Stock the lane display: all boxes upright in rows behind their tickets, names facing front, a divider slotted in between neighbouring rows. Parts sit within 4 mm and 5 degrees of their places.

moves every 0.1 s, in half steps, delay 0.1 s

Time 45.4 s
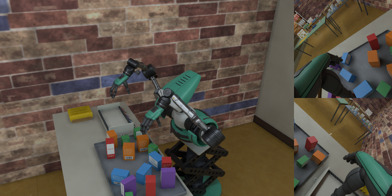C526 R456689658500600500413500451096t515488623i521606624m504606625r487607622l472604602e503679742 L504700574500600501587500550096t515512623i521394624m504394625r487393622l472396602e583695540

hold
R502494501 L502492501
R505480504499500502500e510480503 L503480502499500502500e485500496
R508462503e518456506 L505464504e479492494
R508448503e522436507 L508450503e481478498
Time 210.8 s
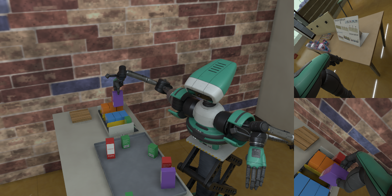C526 R444706703500600499464500593026t514525624i524565626m506566625r490542556l479541551e529692702 L608702476500600500532500595096t515512623i521394624m504394625r487393622l472396602e690692517

R502558501e533486510
R502566501
R502566501
R502564501
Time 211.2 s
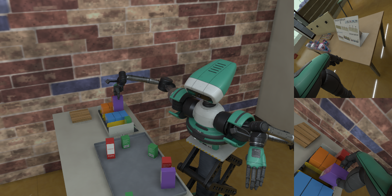C526 R444718703499600499464500593026t514525624i524565626m506566625r490542556l479541551e534691703 L608702476500600500532500595096t515512623i521394624m504394625r487393622l472396602e690692517

R504558501
R503548500
R504538501
R504530501
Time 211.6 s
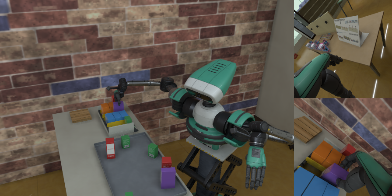C526 R444729703499600499464500593026t514525624i524565626m506566625r490542556l479541551e536691704 L608702476500600500532500595096t515512623i521394624m504394625r487393622l472396602e690692517

R504516501
hold
R500506500498500499500
hold
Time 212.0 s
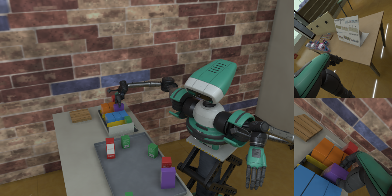C526 R445732703499600500464500593025t515525624i524565626m506566625r490542556l479541551e537691704 L608702476500600500532500595096t515512623i521394624m504394625r487393622l472396602e690691517

hold
R500504500t501513497i499492498m500493497r500501500l500501500
Rt500505499i500497499m500498499l500501500
R500502500t500499500i500501500m500501500r500499500l500499500
R500500500t500499500i500501500m500501500r500499500l500499500
R500492500t500498500i500502500m500502500
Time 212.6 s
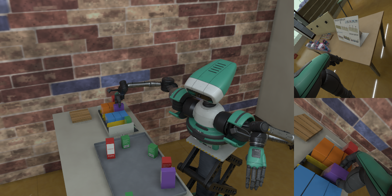C526 R445732703499600499464501593029t514523624i524567626m506567625r490541556l478541551e537691704 L608702476500600500532500595096t515512623i521394624m504394625r487393622l472396602e690692517

R500478500t500498500i500502500m500502500
R500462497502498501500t500495500i500507500m500507500r500500501l501500501
R500454490502494501500t500495500i500508500m500508500r500499502l501498503e496502499
R497464465500480500500t501497500m500506500r500499505l501499505
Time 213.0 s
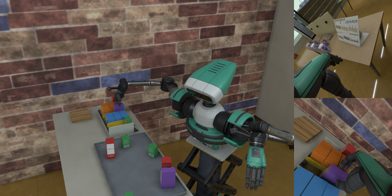C526 R445726703499600499463500593040t514519624i524573626m506574625r490541557l478540552e536691704 L608702476500600500532500595096t515512623i521394624m504394625r487393622l472396602e690692517

R492478438500462500500
R487488408500444500500l500500502
R489490386500432500500r500500502l500500502
R492496371500426500500r500500502e496506499
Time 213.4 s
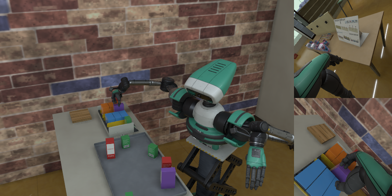C526 R443722686499600499433500574043t515518624i524576626m506576625r490540562l478539556e536691704 L608702476500600500532500595096t515512623i521394624m504394625r487393622l472396602e690691517

R496500369500424500500r500500502e491510498
R500502367500424500500r500500502l500500502e487510498
R504502365500424500500r500500502e476508495
R510504364500424500500r500500502e475504493
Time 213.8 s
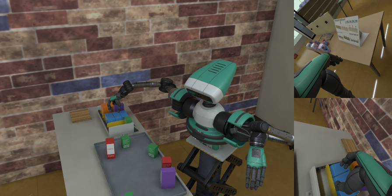C526 R442723659500600500405499530043t515518624i524576626m506576625r490540565l478539559e532693703 L608702476500600500532500595096t515512623i521394624m504394625r487393622l472396602e690692517

R516504364497424500500l501500501e469502491
R523508364498426499500r500500501e462502487
R526500364497428500500e455498483 Le502498501
R533510367500430500500e449500478
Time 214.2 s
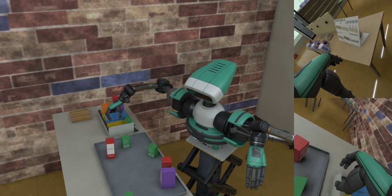C526 R445723635499600500401499485043t515518624i524576626m506576625r490540566l479539560e527693702 L608702476500600500532500595096t515512623i521394624m504394625r487393622l472396602e690691517

R536500367499432502500e444496475
R546506369498436499500
R552504372498438499500
R559506376498440499500
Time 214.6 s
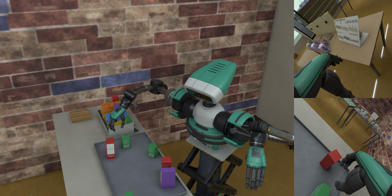C526 R453724608499600500419500442043t515518624i524576626m506576625r490540566l479539560e515692696 L608702476500600500532500595096t515512623i521394624m504394625r487393622l472396602e690692517

R563506377498442499500
R570504382498446499500
R576504384498450499500
R582504389498454499500
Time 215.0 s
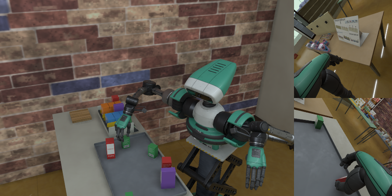C526 R466725584500600500448500415043t515518624i524576626m506576625r490540566l479539560e502690687 L608702476500600500532500595096t515512623i521394624m504394625r487393622l472396602e690692517

R585506391500458500500
R589504397500460500500e440488420
R593504400498464499500e448484410
R599502407498468499500e453488409
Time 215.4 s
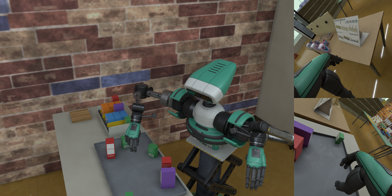C526 R486726559499600501478500402043t515518624i524576626m506576625r490540566l479539560e486688667 L608702476500600500532500595096t515512623i521394624m504394625r487393622l472396602e690691517

R603506410498470499500e459490401
R605506414498472499500
R607502415498474499500
R606506423500480500500
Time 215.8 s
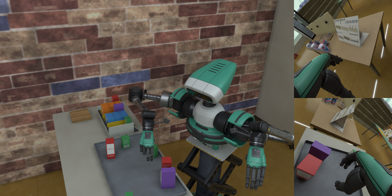C526 R507727541500600500498500400043t515518624i524576626m506576625r490540566l479539560e479686645 L608702476500600500532500595096t515512623i521394624m504394625r487393622l472396602e690691517

R599506432500484500500e491488396
R580504448497488500500
R557502465497492500500
R529500485498496499500
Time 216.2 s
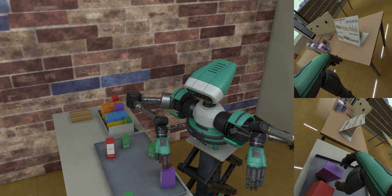C526 R523728530500600500507500400043t515518624i524576626m506576625r490540566l479539560e478684629 L608702475500600500532500595096t515512623i521394624m504394625r487393622l472396602e690691517

R511500496
hold
hold
R497518500
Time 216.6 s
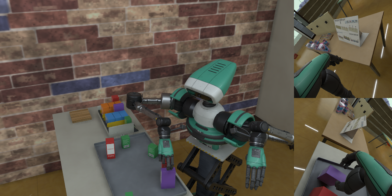C526 R525728529500600500508500400043t515518624i524576626m506576625r490540566l479539560e478684625 L608702476500600500532500595096t515512623i521394624m504394625r487393622l472396602e690691517

R497538500500502500500
R497548500
R500540500
R500524500
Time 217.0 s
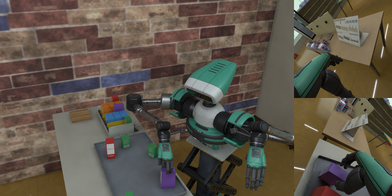C526 R525736529500600500507500400043t515518624i524576626m506576625r490540566l479539560e478687625 L608702476500600500532500595096t515512623i521394624m504394625r487393622l472396602e690691517

hold
hold
hold
Rt500505500i500494500m500495500
hold
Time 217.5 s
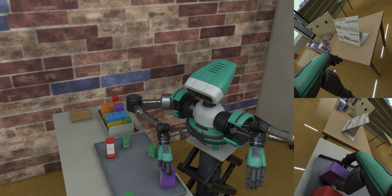C526 R525738529500600500507500400043t515518624i524576626m506576625r490540566l479539560e478689625 L608702476500600500532500595096t515512623i521394624m504394625r487393622l472396602e690691517

Ri500494500m500495500
Rt500504500i500493500m500495500
Ri500494500m500495500
Rt500504500i500493500m500495500
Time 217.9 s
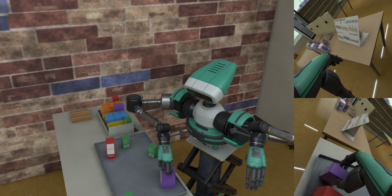C526 R525738529500600500507500400029t515523624i524567626m506568626r490540566l479539560e478689625 L608702476500600500532500595096t515512623i521394624m504394625r487393622l472396602e690691517

Rt500499500i500499499m500495500
Rt500502500i499497499m500499500
Rt500509498i499494498m500497498r500500499l500500499
Rt501517496i499492498m500495497r500500497l500500497
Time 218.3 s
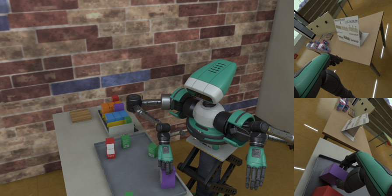C526 R525738529500600500507500400028t515522625i524565626m506566625r490540566l479539560e478689625 L608702476500600500532500595096t515512623i521394624m504394625r487393622l472396602e690691517

Rt502520495i499490498m500493497
Rr500500497l501500497
R497486500500502500500i498490497m500492497r500500497l501501498
R493462502l501501498
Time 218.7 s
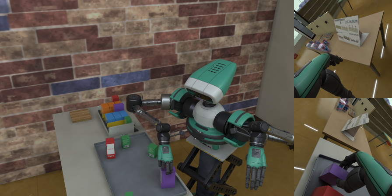C526 R525738529500600500507500400026t515524624i524565626m506566625r490540562l479539556e478689625 L608702476500600500532500595096t515512623i521394624m504394625r487393622l472396602e690691517

R479430504500506500500r500500497l500500498e499466517
R460402510500512500500e501454528
R446386514500518500500r500501497l500500498e504452531
R442380516500518500500e505456529
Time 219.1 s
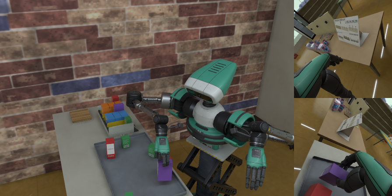C526 R518719531500600500499500400026t515524624i524565626m507565625r490540559l479540554e478681630 L608702476500600500532500595096t515512623i521394624m504394625r487393622l472396602e690691517

R444392518500518500500
R447414517502518501500i499490497r499501498l500501498
R434444520502524501500
R410472532500532500500
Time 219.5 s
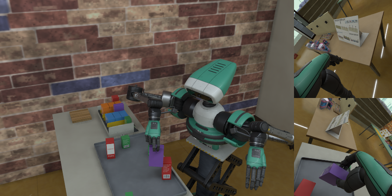C526 R506702534500600500485500401026t515524624i524565626m507565625r490542556l478541551e479675635 L608702476500600500532500595096t515512623i521394624m504394625r487393622l472396602e690691517

R388490545500540500500r500502499l500501499
R376496554500544500500e506508562
R375498558502548501500e510504560
R376498564500550503500e512506557
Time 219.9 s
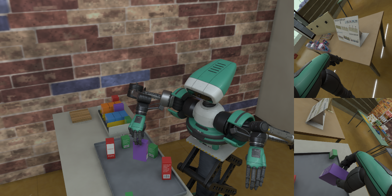C526 R482700545501600500456500410026t515524624i524564626m507565625r490543556l478542551e480677648 L608702476500600500532500595096t515512623i521394624m504394625r487393622l472396602e690691517

R381498570502552501500e511510551
R384498577500554500500e512512550
R387496583502556501500e513510545
R392498589500556503500e516508542
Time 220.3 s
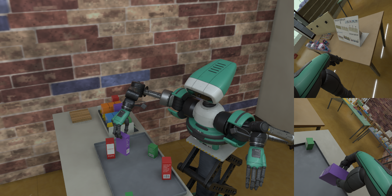C526 R458700561501600500426500432026t515524624i524564626m507565625r490543556l478542550e483679658 L608702476500600500532500595096t515512623i521394624m504394625r487393622l472396602e690691517

R400496595500556503500
R405496601502558501500
R413496607502558501500
R420498615502558501500
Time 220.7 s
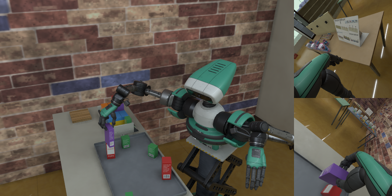C526 R441700578501600499407500462026t515524624i524564626m507565625r490543556l478542550e486681664 L608702476500600500532500595096t515512623i521394624m504394625r487393622l472396602e690692517

R428498621502560501500
R438498624502560501500
R448496628502558501500
R455496632502556501500
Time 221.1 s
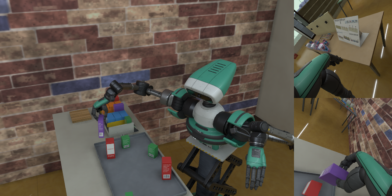C526 R426699607500600499400500508026t515524624i524564626m507565625r490543556l478542550e490684673 L608702476500600500532500595096t515512623i521394624m504394625r487393622l472396602e690692517

R464498633502556501500
R473498635500556500500t503518495
R480496638500554500500
R489496640502554501500
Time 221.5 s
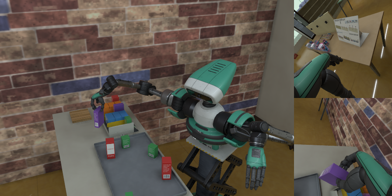C526 R420699634500600499411501545026t516524624i524565626m507565625r490543556l478542550e496687680 L608702476500600500532500595096t515512623i521394624m504394625r487393622l472396602e690692517

R495498639503552500500
R500498638503550500500
R508498639501548498500
R512496640502548501500
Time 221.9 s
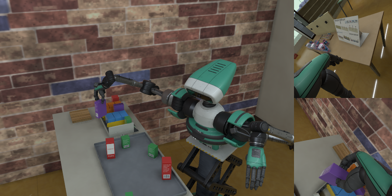C526 R420699663500600499432501573026t516524624i524565626m507565625r490543556l478542550e501689686 L608702476500600500532500595096t515512623i521394624m504394625r487393622l472396602e690692517

R517498636502546501500e524516521 Le501500498
R519498630502542501500
R521498609500534500500
R517498583501526498500
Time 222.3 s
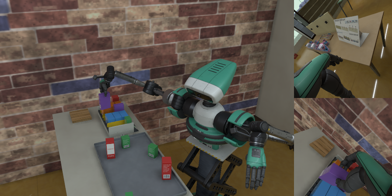C526 R424699687499600499454501589026t516524624i524565626m507565625r490543556l478542550e505692690 L608702476500600500532500595096t515512623i521394624m504394625r487393622l472396602e690692517

R510496550503516500500
R504496521
hold
hold
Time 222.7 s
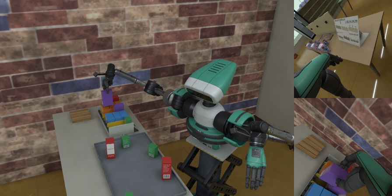C526 R426699696500600499463501593026t516524624i524565626m507565625r490543556l478542550e507692691 L608702476500600500532500595096t515512623i521394624m504394625r487393622l472396602e690692517

hold
R500508500497502500500
R500518500494502501500
R502536501
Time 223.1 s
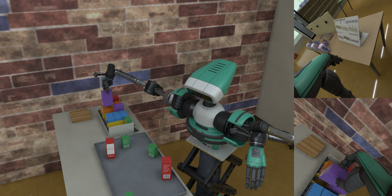C526 R426701695500600498464502593026t516524624i524565626m507565625r490543556l478542550e508693692 L608702476500600500532500595096t515512623i521394624m504394625r487393622l472396602e690692517

R503552502
R505568504
R506576505
R508578503e534522515
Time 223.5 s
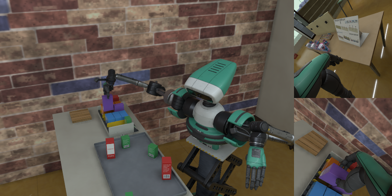C526 R426711696499600497464502593026t516524624i524565626m507565625r490543556l478542550e511695694 L608702476500600500532500595096t515512623i521394624m504394625r487393622l472396602e690692517

R509576502e528522513
R504568501497500500500
R502558501
R500544500
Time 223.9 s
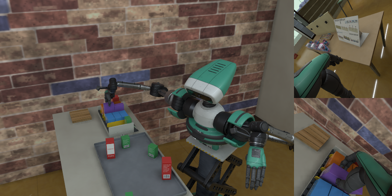C526 R428728696499600497464503593026t516524624i524565626m507565625r490543556l478542550e517699697 L608702476500600500532500595096t515512623i521394624m504394625r487393622l472396602e690692517

R501534498
R501520498
hold
hold
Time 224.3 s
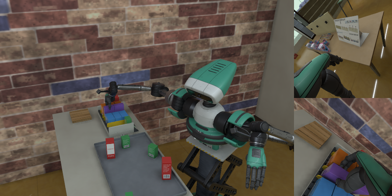C526 R428732696499600497464503593025t516525624i524565626m507565625r490543556l478542550e518699698 L608702476500600500532500595096t515512623i521394624m504394625r487393622l472396602e690692517

hold
R498502503
R496498505500498500500m499493498
R496502505
R499504502
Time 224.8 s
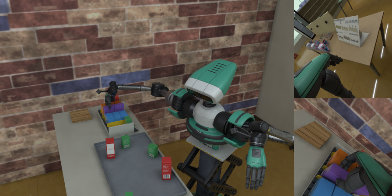C526 R427732697499600497463503593026t516524624i524565626m506565625r490543556l478542550e518699698 L608702476500600500532500595096t515512623i521394624m504394625r487393622l472396602e690692517

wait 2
R499506502
hold
Rt502514497i499493498m500495498
R499504502t500505499i500498499m500498499
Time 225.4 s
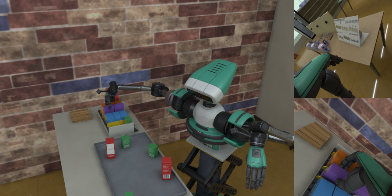C526 R427732697499600497463503593027t515524624i524565625m506566625r490543556l478542550e518699698 L608702476500600500532500595096t515512623i521394624m504394625r487393622l472396602e690692517

Rt500499500i500501500m500501500
R500502500t500499500i500501500m500501500
R500500500t500499500i500502500m500502500
R500490500t500498500i500502500m500503500
R500478500t500495500i500507500m500507500r500499501l500499501
R501464498500498500500t500489500i500513500m500512500r500499502l501497503
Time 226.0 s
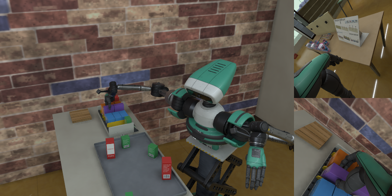C526 R427731697499600497463503593032t515521624i524568626m506569625r490543556l478542551e518699698 L608702476500600500532500595096t515512623i521394624m504394625r487393622l472396602e690692517

R503456490500494500500t500486500i500516500m500515500r500498506l500499504
R508462466500478500500t500490500m500512500r500499504l500499503
R514476438502460501500t500496500r500499507l501499505e518512506
R522486411502442501500m500502500r500499505l501499504e527520511
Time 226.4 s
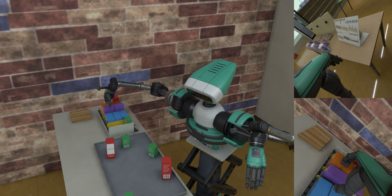C526 R428724692499600497454503589062t515508624i524584626m506585625r490541561l478540555e519699698 L608702476500600500532500595096t515512623i521394624m504394625r487393622l472396602e690692517

R526490389500430503500r500499503l501500504e526516509
R530498377500424503500r500500502e524512508
R532502371499422502500r500500501e516510505
R532506369500422500500e510510503 Le500494503
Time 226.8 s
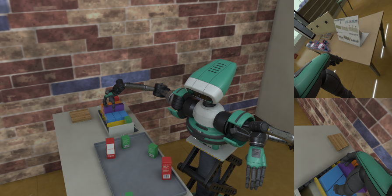C526 R433722670498600498418500557063t515508624i524585626m506586625r490540566l479539559e524702700 L608702476500600500532500595096t515512623i521394624m504394625r487393622l472396602e690692517

R533508364500424500500e498506499
R533506364499424502500e491500496
R536512364500426500500e482498494
R534508363499428502500e470490487
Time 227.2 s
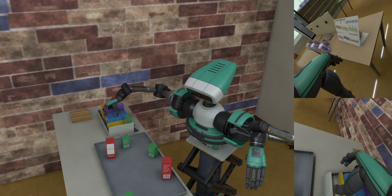C526 R439724646499600498401499513063t515508624i524585626m506586625r490540566l479539559e523702699 L608702476500600500532500595096t515512623i521394624m504394625r487393622l472396602e690691517

R534510363500430500500e457488480
R531508363500434500500
R533508364500436500500
R533510364498438499500
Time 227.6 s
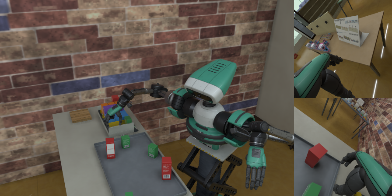C526 R446725615499600499408499460063t515508624i524585626m506586625r490540566l479539559e512698694 L608702476500600500532500595096t515512623i521394624m504394625r487393622l472396602e690691517

R534508363497440500500
R534512363498442499500
R533514364500444500500
R531516363500448500500
